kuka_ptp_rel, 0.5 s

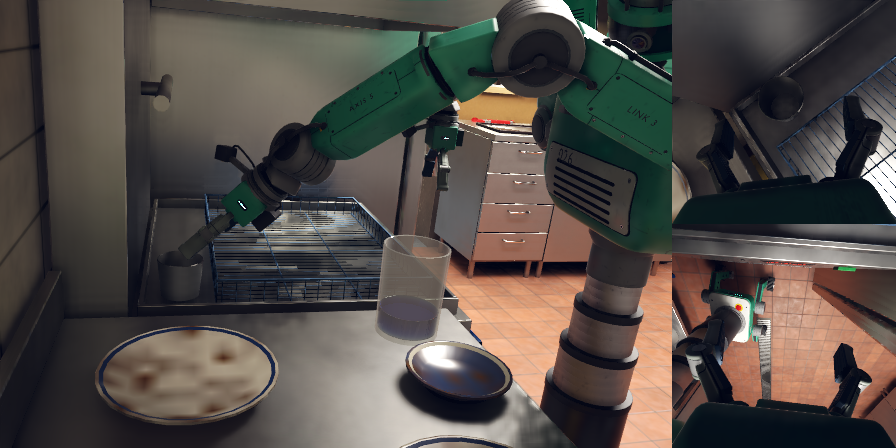R joints 170 -13 -6 144 28 -30 -28, 294 -289 105, 0 0 -100, 0 -100 0, 116. L joints 119 -2 24 70 -59 -12 -139, 756 86 75, 66 -23 -72, -32 -95 2, 116. Torso joints 256. Base. Camera 657 966 390, -11 -95 -30, -99 9 9

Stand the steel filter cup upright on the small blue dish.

L: PTP_REL {A1 -2.32, A2 -0.08, A3 1.05, A4 -2.92, A5 -0.33, A6 -0.94, A7 -1.88}
